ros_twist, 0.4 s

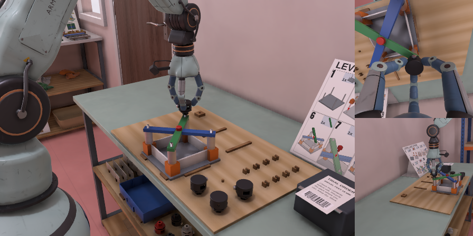R 462 0 147, 1 0 -100, 86 51 1, 34, tips 0 -24 147, 22 13 146, -22 13 147. Base. Camera -223 -582 517, 67 60 -42, 66 -75 -3

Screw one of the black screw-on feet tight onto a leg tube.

twist: {linear: {x: -0.002, y: 0.003, z: -0.005}, angular: {x: 0.00, y: 0.02, z: -1.26}}
gripper: {position: 0.020}
thumb: {thumb_x: 0.000, thumb_y: 0.000, thumb_z: 0.000}
index: {index_x: 0.000, index_y: 0.000, index_z: 0.000}
middle: {middle_x: 0.000, middle_y: 0.000, middle_z: 0.000}
cmd_vel: {linear: {x: 0.000, y: 0.000}, angular: {z: 0.000}}
